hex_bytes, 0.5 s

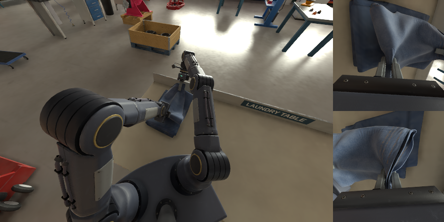R 103 591 628, -17 91 -38, 39 42 82, 12. L -2 588 396, 21 86 46, 37 -50 78, 12. Base. Head -20 54. Camera 1574, 0 82 58, 100 0 0

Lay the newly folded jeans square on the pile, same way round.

82B85C9B077E80F7EAF228436D0922800800800F84800800800800800
